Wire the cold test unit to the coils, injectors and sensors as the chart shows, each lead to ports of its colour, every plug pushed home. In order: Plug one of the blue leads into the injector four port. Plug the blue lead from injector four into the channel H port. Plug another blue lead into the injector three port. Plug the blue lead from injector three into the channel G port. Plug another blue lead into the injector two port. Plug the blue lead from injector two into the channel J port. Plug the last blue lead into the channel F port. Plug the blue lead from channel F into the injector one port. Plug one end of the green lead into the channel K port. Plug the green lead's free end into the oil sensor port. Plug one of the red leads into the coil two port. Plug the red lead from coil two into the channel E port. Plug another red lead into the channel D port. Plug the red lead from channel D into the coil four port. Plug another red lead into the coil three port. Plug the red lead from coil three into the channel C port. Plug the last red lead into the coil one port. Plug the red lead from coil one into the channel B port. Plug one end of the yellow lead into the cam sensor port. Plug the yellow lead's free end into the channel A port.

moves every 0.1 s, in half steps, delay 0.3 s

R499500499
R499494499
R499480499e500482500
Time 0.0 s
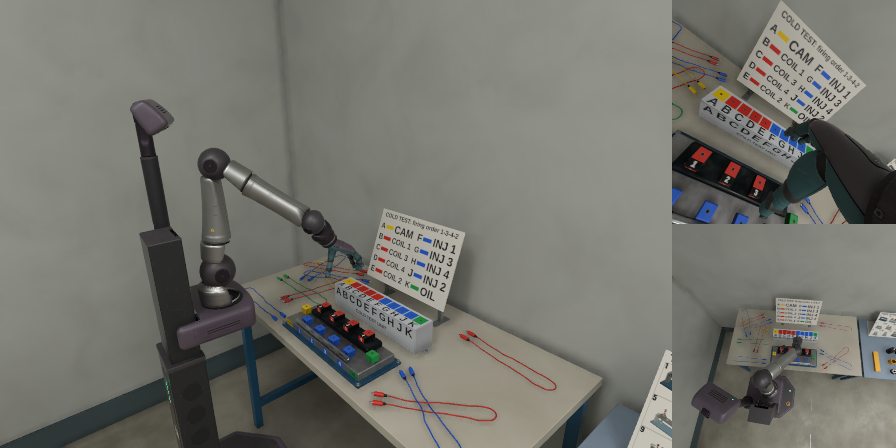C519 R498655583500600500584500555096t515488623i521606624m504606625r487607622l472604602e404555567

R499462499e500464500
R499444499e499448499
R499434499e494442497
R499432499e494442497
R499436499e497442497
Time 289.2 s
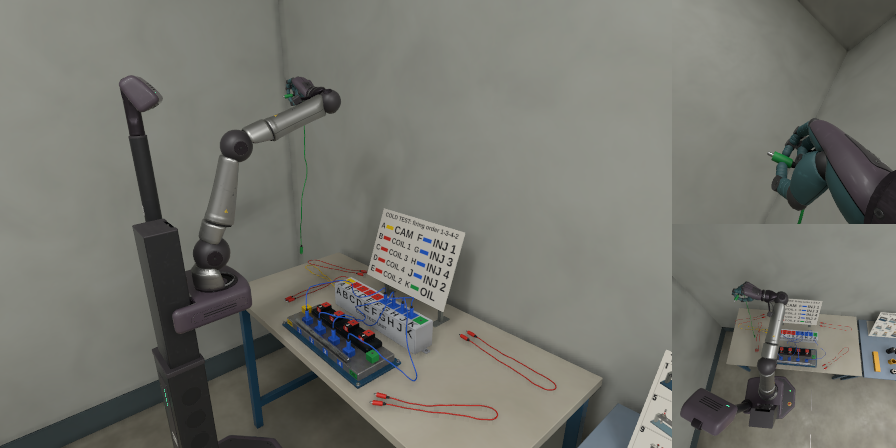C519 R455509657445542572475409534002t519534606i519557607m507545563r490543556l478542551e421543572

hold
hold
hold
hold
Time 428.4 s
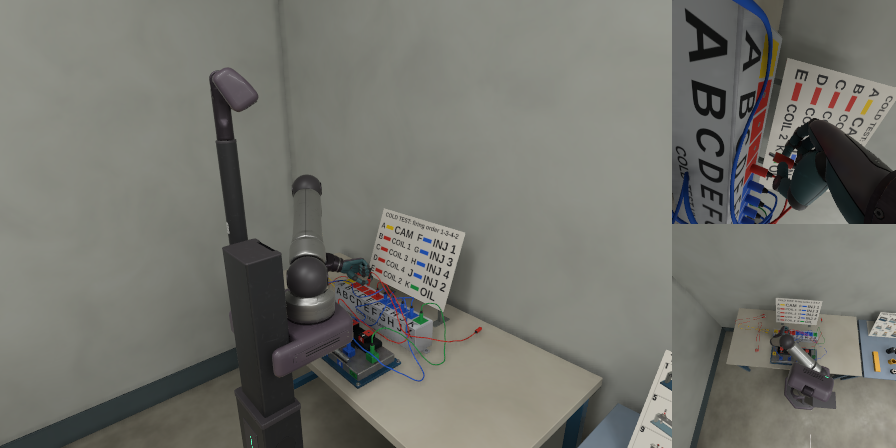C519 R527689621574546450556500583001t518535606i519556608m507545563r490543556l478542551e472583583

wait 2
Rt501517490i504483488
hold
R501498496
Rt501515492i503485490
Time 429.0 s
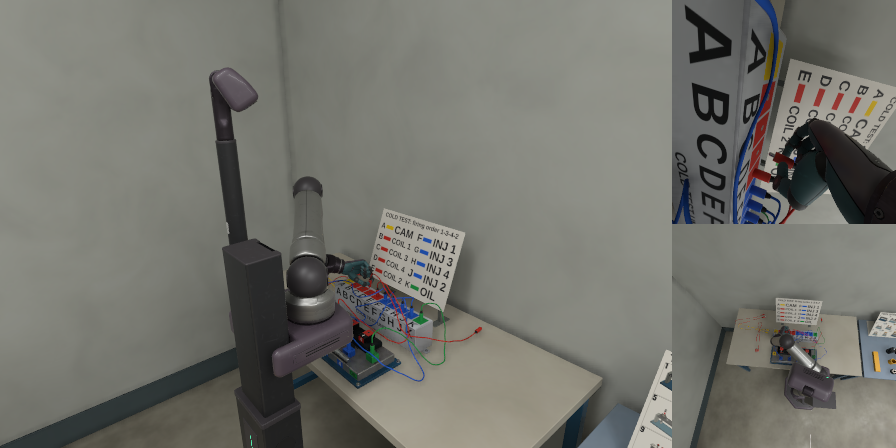C519 R527690621574546451556500583001t518535606i519556608m507545563r490543556l478542551e473583584

R501498496
hold
hold
R501508493
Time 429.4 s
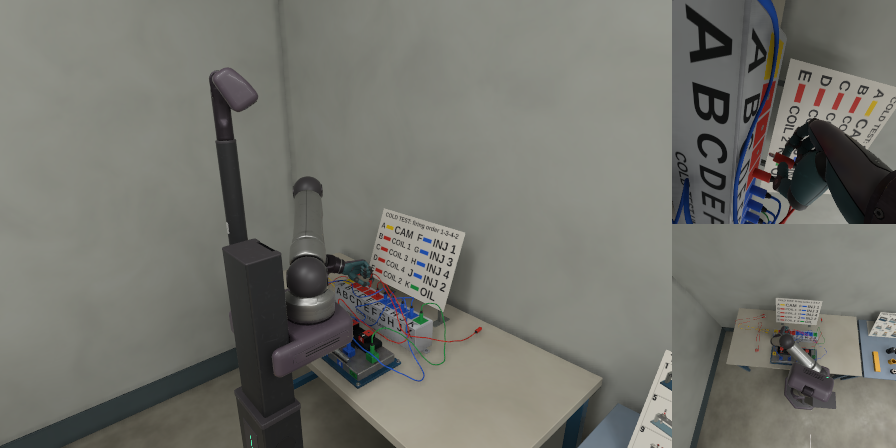C519 R528690621574546451556500583001t518534606i519556608m507545563r490543556l478542551e473583584

R502516489
R502522489
R502518491
R501516496
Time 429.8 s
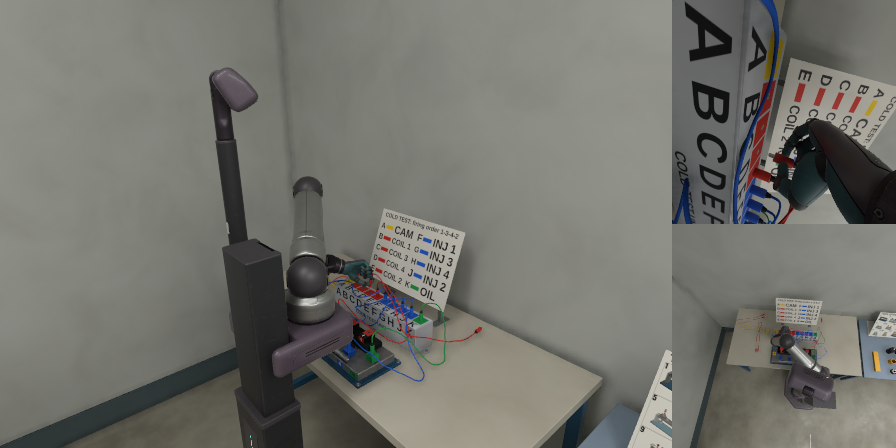C519 R528690621574546451556500583001t517534606i519556608m507545563r490543556l478542551e473584584

R500512497
R499510499501500496500
R496504499500500492500
R494502500499500489500
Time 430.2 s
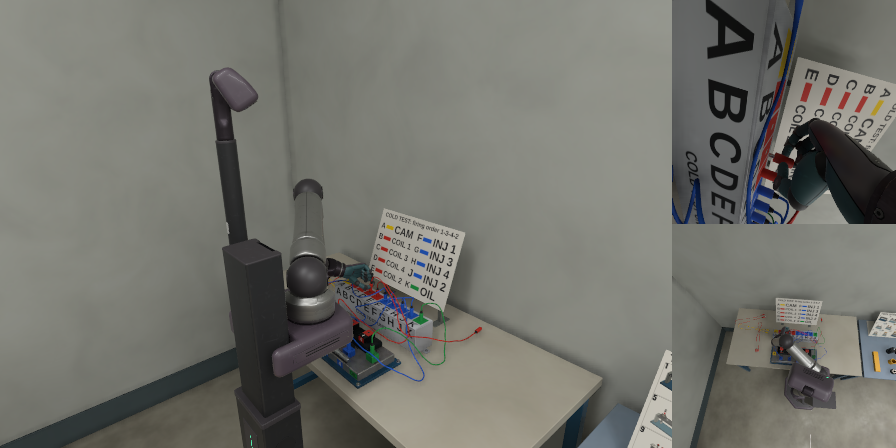C519 R528693620574546451556500583001t517534606i519556608m507545563r490543556l478542551e473586585

R493502499499500489500
R493504499502500489500t502517491i503483488
R493508496505500491500t502517490i503482487
R494512495505498494500
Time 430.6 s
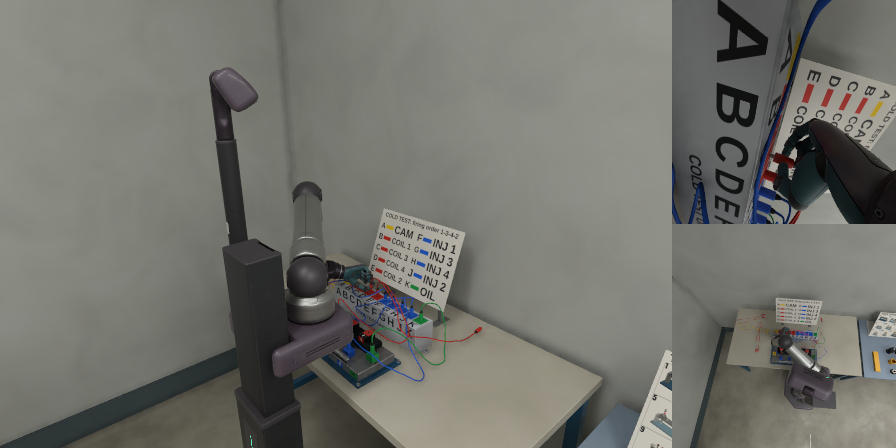C519 R528694620576542451555498583001t517535606i519557608m507545563r490543556l478542551e471589587

R495516493507498495500t503517490
R495518493
R497518495
R497518495
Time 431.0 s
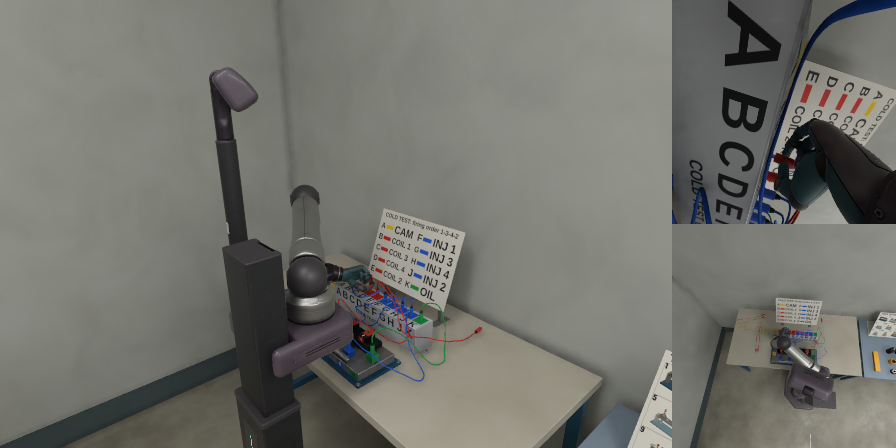C519 R527695620578540452555493583001t516535606i519557608m507545563r490543556l478542551e469592588

R498516493499500501500
R500512494
hold
hold
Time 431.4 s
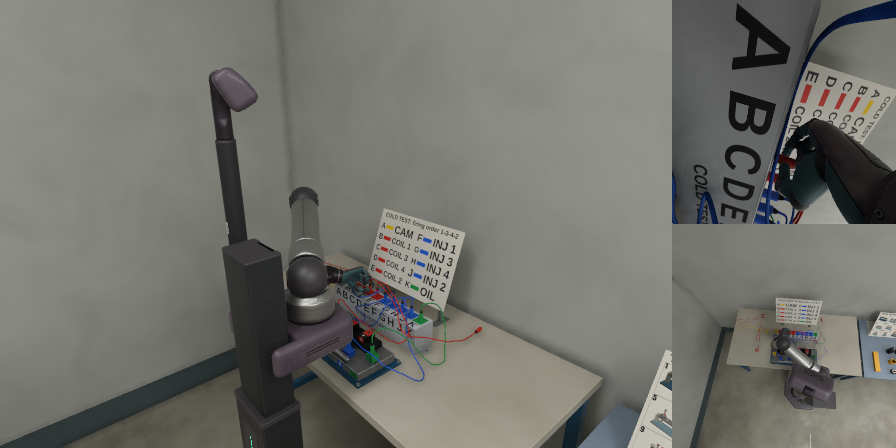C519 R527696620579540453555490583001t516535606i519557608m507545563r490543556l478542551e468594588

R498502496493500505500t503513494i503486491
R499498499489500506500t501505498i501495497
R499496499t500499500i500501500
Rt500497500i500503500
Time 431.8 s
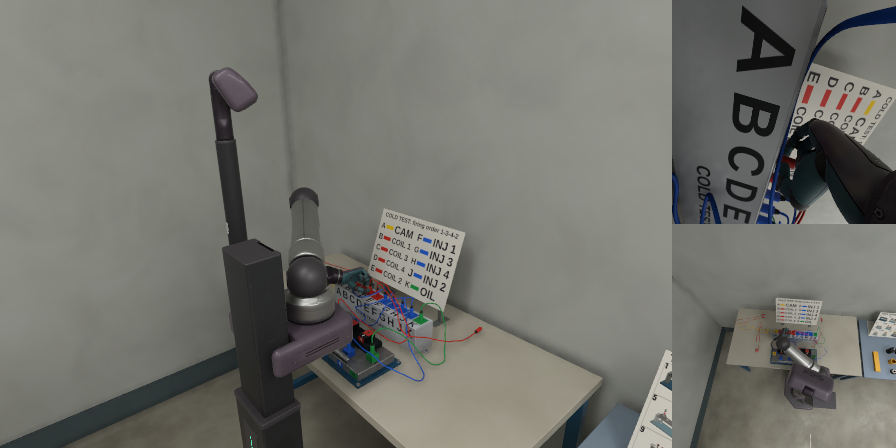C519 R527697620578540452555491583001t516535606i518557608m507545563r490543556l478542551e469593588

Rt500495500i500504500
R500498497499500501500t500490500i499510499m500499505r500498503l501498502
R496496502t501493500m500498507r500499503l500499503
R490494505t501497501i499505500m500498507r500498507l501498505
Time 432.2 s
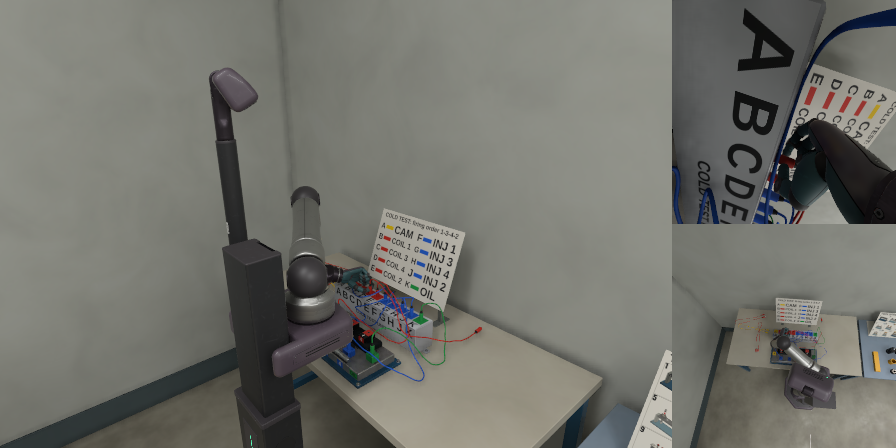C519 R527696621577540451555496583006t516532606i518560608m507545563r490543556l478542551e470592588

R479484511m500500506r500500504
R471474514m500500504r500500504l500500502
R466456520503500500500m500500503r500500502l500500502e479474487
R466438520506500500500t501505500i501495500r500499503l500500503
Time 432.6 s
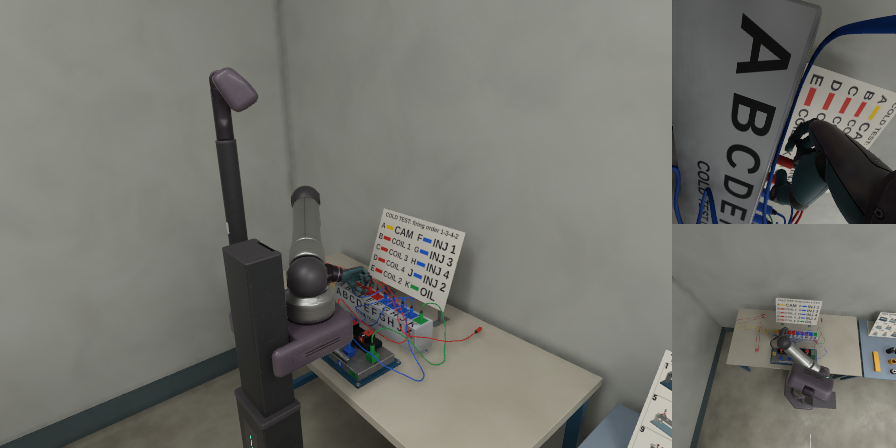C519 R526696621577540450555497583016t517525607i517569608m507543571r490541562l479539556e470592588

R470420519511502499500l501499503
R475412513518502500500i500495500
R486412506524502500500i500495500
R494416500530502500500t500501499i500495500
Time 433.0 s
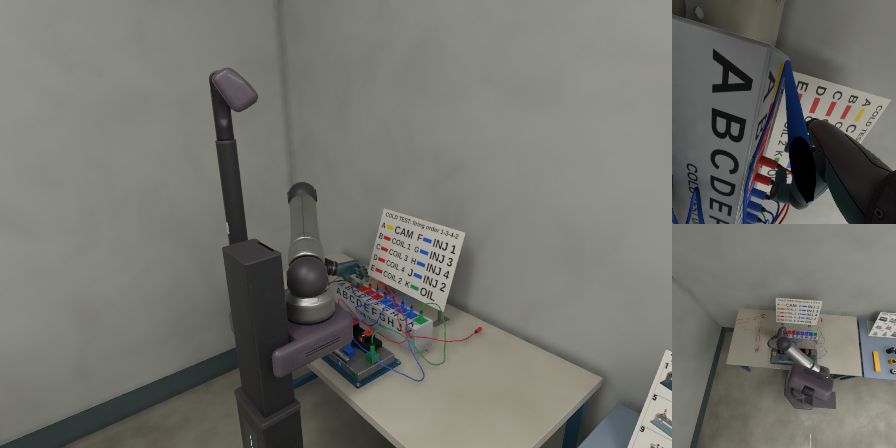C519 R521687625577541452555494583010t517529607i518565608m507543574r490540565l478539559e467586585

R505426491533502502500t500502500i501495500
R515436484534500504500t500503500i501495500
R527448476537500506500t500504500i501495500
R539460465537500506500t500504500i500495500
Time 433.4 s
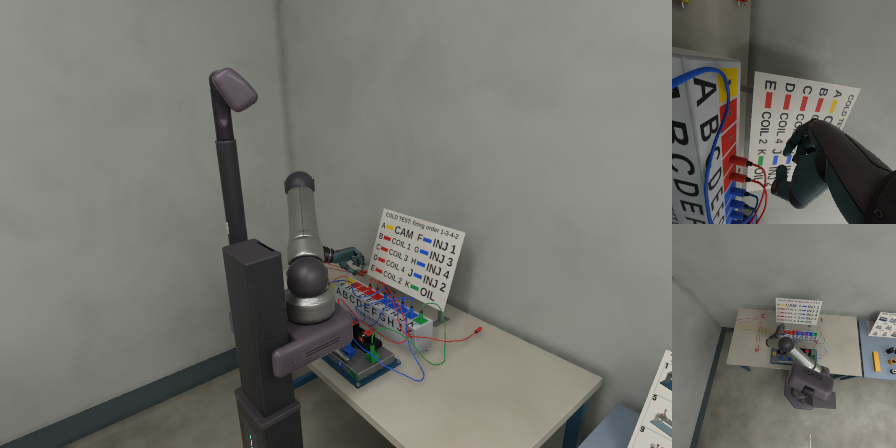C519 R519676626577547456556484581006t518531606i518560608m507543574r490540566l479539560e467578580

R551470455537500509500t500504500i500495500
R563480444538500512500e520456462
R576490436539500513500t500503500
R585498426541500515500t500503500
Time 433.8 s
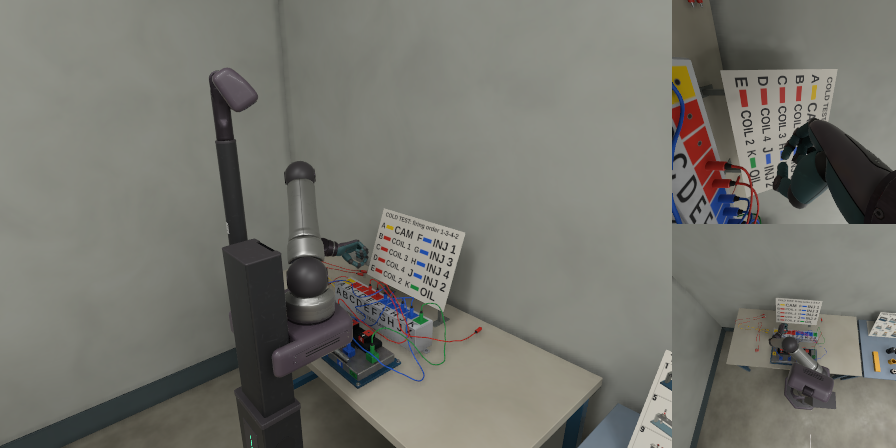C519 R524668622575559468557468576000t518536607i519553608m507543574r490540566l479539560e469567572

R594504418541498515500t500504499
R601508413541498515500t500505499
R607510408541498518500t500504497i501495497l500500499
R609512405542498519500t500502498i501497498m500500497r500500497l500500497
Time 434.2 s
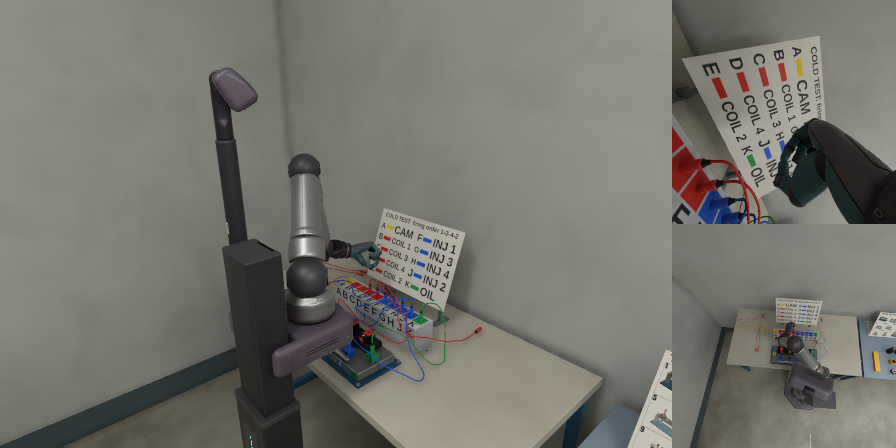C519 R535667614571568481559458569000t518538607i519551608m507543574r490540566l479539560e472562568

R609514402541498520500
R608514403542498522500m500500497r500500497
R608514406542498522500m500500497r500501498l500501498
R605516409541498523500r500501498
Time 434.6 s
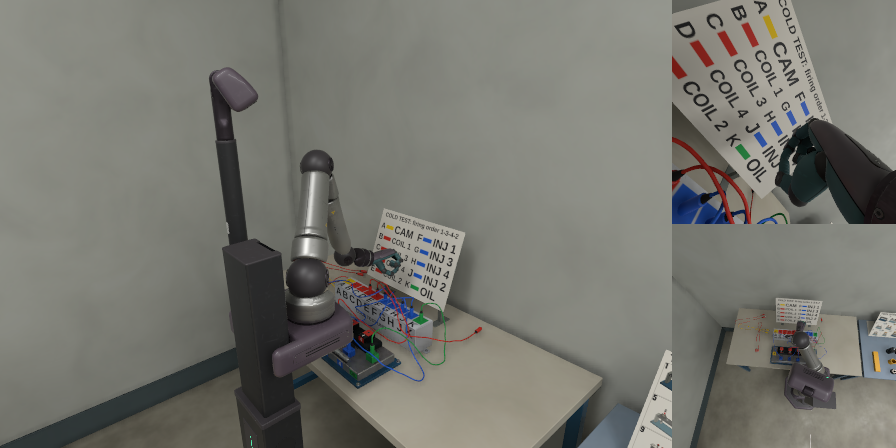C519 R555669599563577500563448558000t517540606i520551608m507543572r490540564l479539557e486559563

R603518415540496525500m500501498
R600520421540496527500
R595522429538496529500
R593526438536496532500
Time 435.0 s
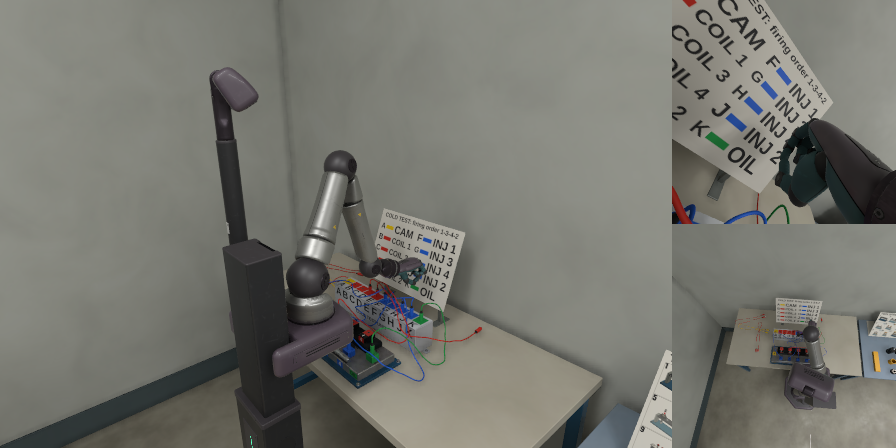C519 R572672586554582519569444547000t517540606i520551608m507544569r490541561l478540555e505560557

R588532447532496534500t500501499
R585540455528496538500
R579550466524498540500i500498499
R575558476519498541500
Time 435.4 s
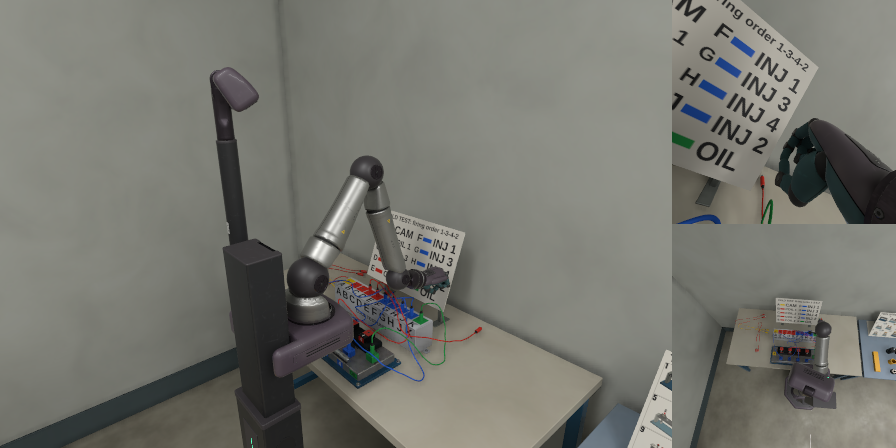C519 R587676576539585537577448537000t517540606i520551608m507544568r490541561l478540555e523564547

R571568486514498545500
R569576495510498546500
R565584502506500548500
R563588508501502547500e566576462
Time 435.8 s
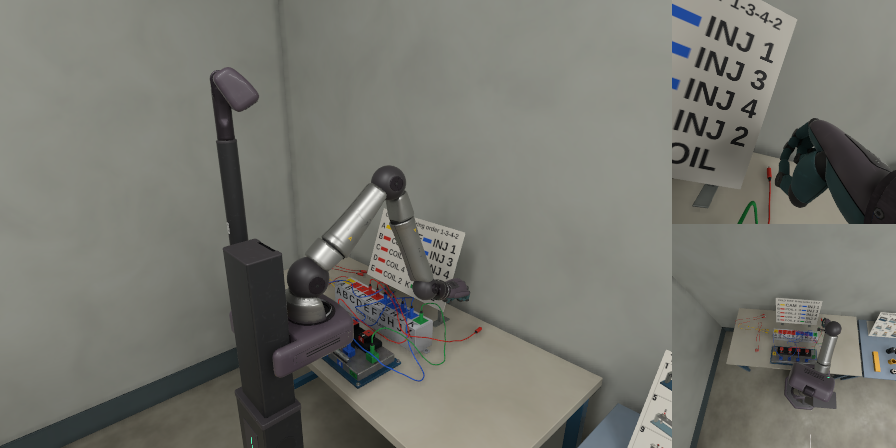C519 R598686573518586547587463533000t517539606i519551608m507544568r490541561l478540555e536570537

R556592512500504543500
R546590517496504537500
R531586519494504527500
R518580522495502517500
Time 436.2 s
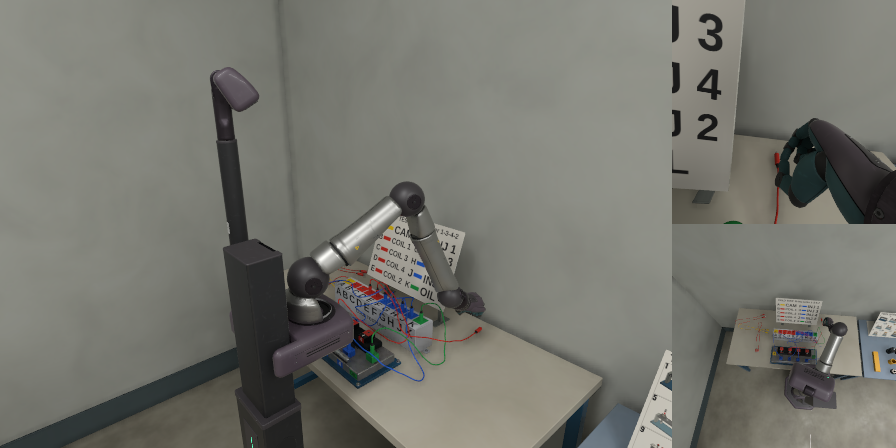C519 R608700574495587549593486533000t517539606i519551608m507544568r490541561l478540555e547582530

R507570522498502509500
R498558520
R495542514
R495528509500500500500
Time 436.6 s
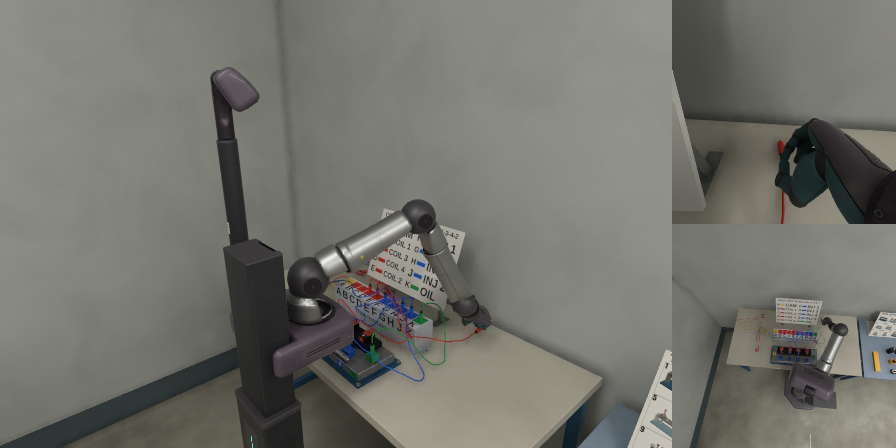C519 R612714578485587548595499532000t517539606i519551608m507544568r490541561l478540555e553594529

R497516506
hold
hold
hold
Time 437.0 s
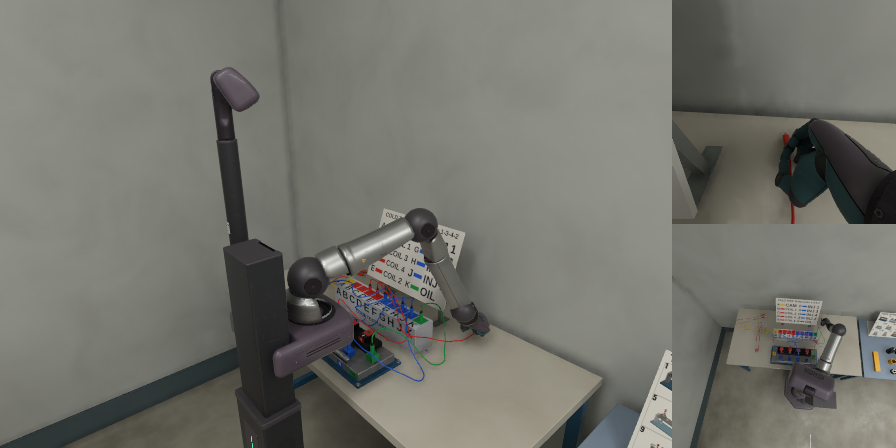C519 R611719580484587548595500531000t517539606i519551608m507544568r490541561l478540555e554599531

hold
hold
hold
R497498500
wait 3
R497502500
R497508503
R495516506
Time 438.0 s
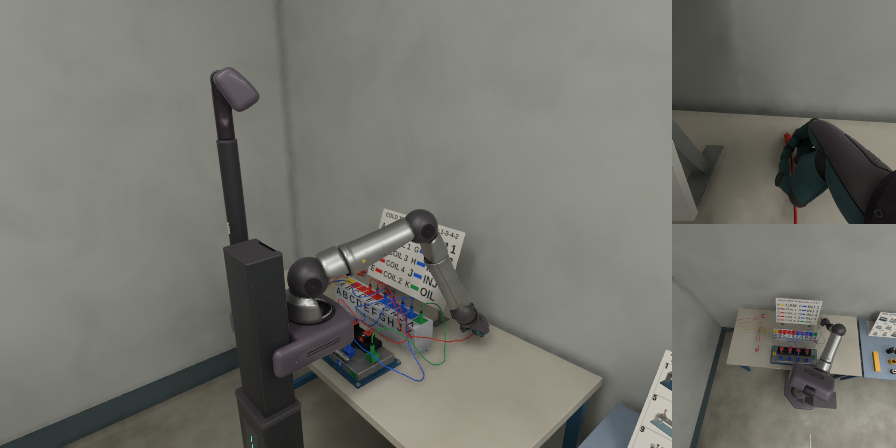C519 R611720580484587548595500531000t517539606i519551608m507544568r490541561l478540555e554599531

R495522509
R495524509
R496524507
R497518503
